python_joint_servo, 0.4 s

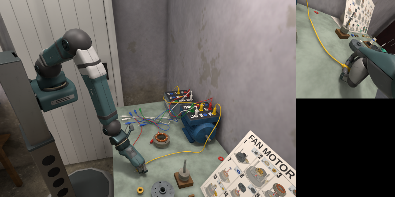R joints 78 58 108 -25 15, 193 -532 -5, 16 0 -99, 0 -100 0, 0, tips 18 37 105, 18 57 107, 7 44 63. Torso joints 754. Base. Camera -112 -967 657, 56 67 -49, 75 -66 -3
arm.servo_j([1.368, 1.016, 1.893, -0.435, 0.255])
arm.gripper.move(0.000)
arm.move_thumb(0.018, 0.037, 0.105)
arm.move_index(0.018, 0.057, 0.107)
arm.move_middle(0.007, 0.044, 0.063)
torso.move(0.754)
base.move(0.000, 0.000, 0.000)

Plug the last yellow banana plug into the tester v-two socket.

arm.servo_j([1.349, 0.864, 2.031, -0.499, 0.381])
arm.move_thumb(0.020, 0.051, 0.097)
arm.move_index(0.022, 0.043, 0.099)
arm.move_middle(0.007, 0.045, 0.063)
